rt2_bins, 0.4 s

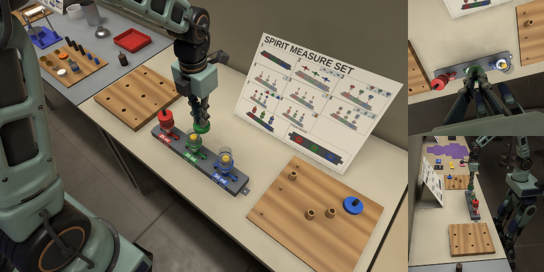R 452 4 1044, 0 -1 -100, -13 -99 1, 10. Base. Camera 72 -305 1587, 48 39 -78, 56 -83 -6

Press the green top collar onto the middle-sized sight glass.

0 119 146 127 129 127 128 255 128 128 128
